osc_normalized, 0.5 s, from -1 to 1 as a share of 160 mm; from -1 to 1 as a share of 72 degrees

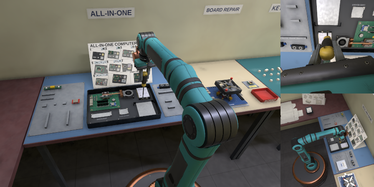R 550 108 182, 0 0 -100, -37 93 0, 31. Camera -293 213 786, 75 -8 -65, -7 -100 3

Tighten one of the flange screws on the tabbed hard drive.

[0.015, 0.027, 0.000, -0.002, 0.001, -0.801, 0.61]
